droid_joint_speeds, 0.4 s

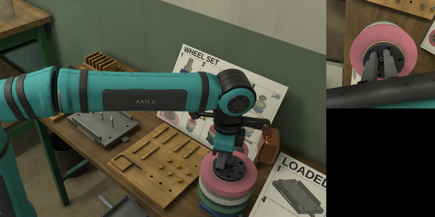R joints 58 -1 96 0 85 22, 371 -495 1008, 0 0 -100, 98 18 0, 13. Base. Camera -211 -608 1644, 70 34 -62, 44 -90 0

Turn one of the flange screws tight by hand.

[0.01, 0.00, 0.00, 0.00, -0.01, -1.14, 0.88, 0.000, 0.000, 0.000]
